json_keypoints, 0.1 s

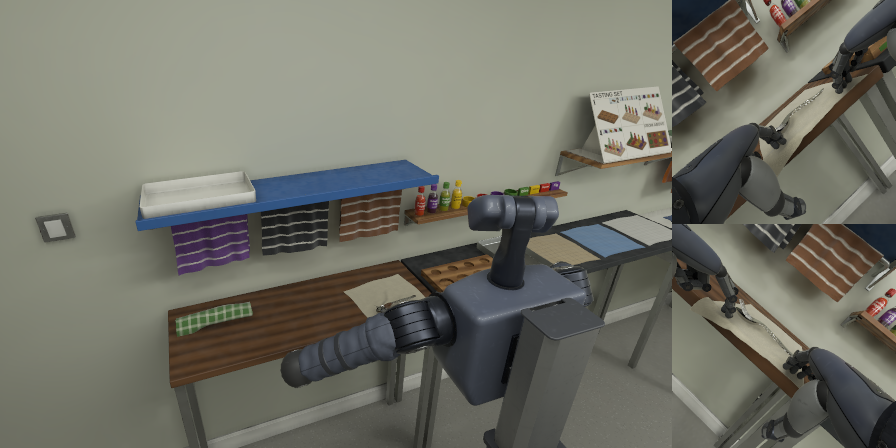R 424 -85 841, 42 12 -90, 87 24 44, 82, tips 15 -1 125, 21 96 125, 4 97 125, -13 95 122, -27 94 107. L 417 99 840, 44 -10 -89, -87 18 -45, 82, tips 15 1 124, 24 -96 125, 6 -97 125, -10 -41 66, -22 -39 60. Base. Camera -568 616 1816, 84 -29 -45, -32 -95 -1
{"right": {"points": [373.7, -99.6, 948.4, 380.1, -97.7, 818.2, 468.7, -73.1, 863.1], "thumb": [14.8, -0.9, 124.8], "index": [20.6, 95.7, 124.5], "middle": [3.6, 97.2, 124.7], "ring": [-12.8, 94.7, 121.7], "little": [-27.5, 94.5, 107.2]}, "left": {"points": [364.9, 110.6, 947.4, 372.6, 108.4, 817.2, 462.2, 89.6, 863.1], "thumb": [14.6, 0.8, 124.2], "index": [23.6, -95.8, 124.8], "middle": [6.4, -97.4, 124.9], "ring": [-9.6, -40.5, 65.9], "little": [-21.5, -38.8, 59.6]}, "base": [0.0, 0.0, 0.000]}

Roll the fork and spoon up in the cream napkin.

{"right": {"points": [374.8, -100.0, 944.5, 385.7, -96.8, 817.4, 461.4, -75.7, 854.0], "thumb": [14.8, -0.8, 124.9], "index": [20.6, 90.7, 125.5], "middle": [4.8, 89.0, 125.7], "ring": [-12.8, 94.9, 121.7], "little": [-27.7, 95.9, 107.0]}, "left": {"points": [365.3, 110.7, 940.8, 376.1, 108.1, 813.8, 452.5, 91.9, 849.7], "thumb": [14.7, 0.7, 124.2], "index": [23.7, -86.4, 126.8], "middle": [6.5, -82.6, 125.7], "ring": [-9.7, -40.5, 65.2], "little": [-21.1, -38.9, 59.0]}}
